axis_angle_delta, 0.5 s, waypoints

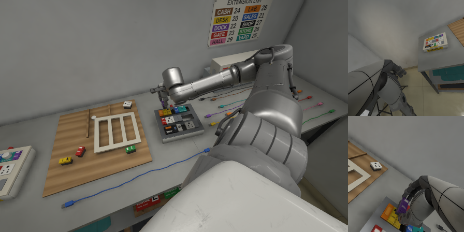R 517 -518 117, 0 0 -100, 83 -56 0, 41, tips 14 21 134, 26 78 136, 7 78 135, -11 47 60. L 406 561 310, 0 0 -100, -100 0 0, 104, tips 9 10 133, 25 -112 135, 6 -113 135, -11 -113 131. Base. Head -52 46. Camera 102 -64 642, 42 -55 -72, -79 -61 0

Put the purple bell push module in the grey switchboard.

right position: -7.7 -8.4 -0.8; rotation: -0.16 0.19 -0.97 1.9; gripper: 2.6; thumb: 0.0 1.2 -0.2; index: 0.0 -0.6 -0.1; middle: 0.0 -0.5 -0.1; ring: 0.0 -0.1 0.0
left position: 0.0 0.0 0.0; rotation: -0.21 0.98 0.01 0.1
base: 0.0 0.0 0.0
head: 0.1 0.0
